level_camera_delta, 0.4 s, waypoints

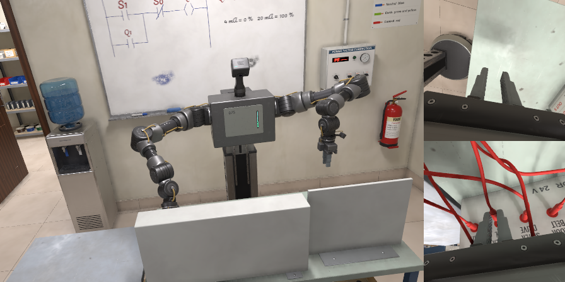R -244 855 1013, 4 79 -61, 100 0 6, 11. L 506 749 1372, 0 100 0, 9 0 -100, 24. Base. Camera 960, -4 39 92, 100 9 0

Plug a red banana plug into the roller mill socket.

R500501500500500500489 L500500500500499500500 B500500500
